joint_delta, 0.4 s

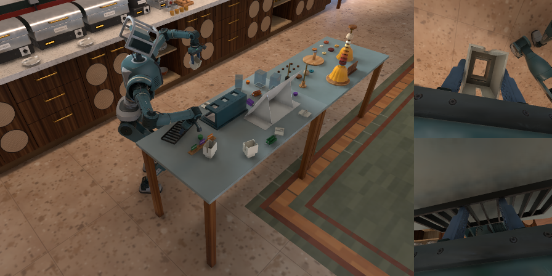R joints 94 77 -109 111 -67 90 63, 298 -324 35, -43 27 -86, -54 -84 1, 53. L joints 112 71 -96 111 102 -101 -4, 397 337 183, 0 -1 -100, -71 -71 0, 55. Torso joints 293. Base. Camera 416 -1933 1362, 2 75 -66, 100 -4 -2

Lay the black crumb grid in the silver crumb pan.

R513505513505512523508494 L500500500500500500500496
